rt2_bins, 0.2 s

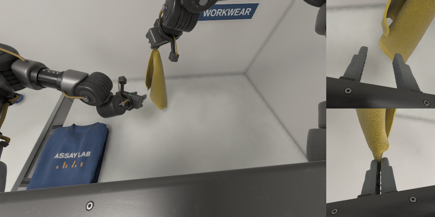R 615 -19 1199, 64 30 -71, -46 89 -5, 4. L 530 76 998, 73 -35 -59, -43 -90 0, 43. Base. Head -5 55. Camera 122 -6 1453, 57 -5 -82, -9 -100 0

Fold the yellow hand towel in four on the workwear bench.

0 128 128 128 128 128 128 255 139 122 128 127 126 132 162 128 128 128 128 128
